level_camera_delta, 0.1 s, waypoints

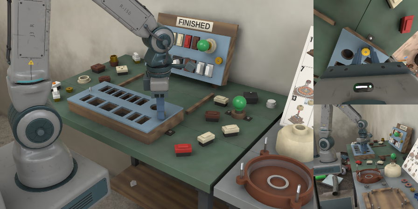R -8 504 902, 0 100 0, -2 0 -100, 24. Camera 565, -2 47 88, 100 4 0

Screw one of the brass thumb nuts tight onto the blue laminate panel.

R500500498500606500488
